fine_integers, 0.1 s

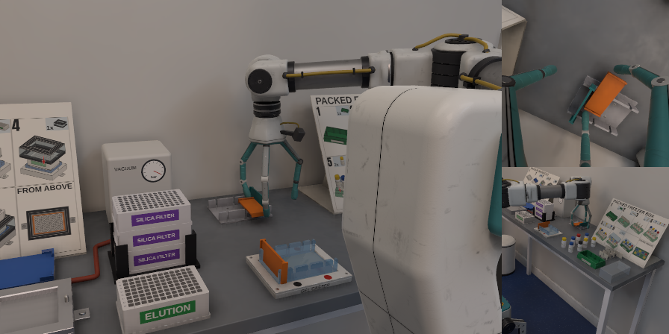R 670 -117 39, 0 -8 -100, 0 100 -8, 113, tips 0 -63 199, 55 31 200, -55 31 199. Camera -163 280 413, 88 -37 -30, -37 -93 4
67049,-11681,3900,-49,-31387,1265,11302,0,-6284,19936,5457,3131,19966,-5455,3148,19936

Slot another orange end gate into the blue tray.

67008,-11647,3499,-58,-31389,1261,11346,0,-6306,19935,5489,3137,19966,-5491,3158,19935
